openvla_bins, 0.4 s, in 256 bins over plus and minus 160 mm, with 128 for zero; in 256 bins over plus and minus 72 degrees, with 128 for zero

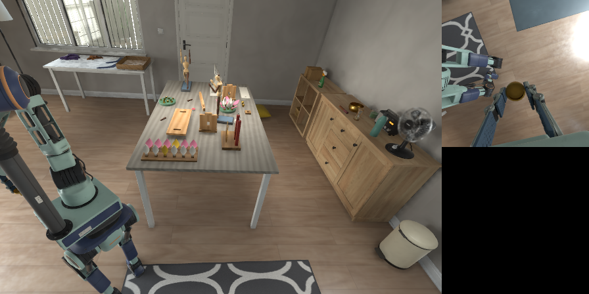R -996 208 1033, -7 80 60, -100 -6 -3, 44. Base. Camera 1024, 6 -79 -60

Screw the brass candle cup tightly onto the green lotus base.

128 128 128 128 128 128 67 231 136 113
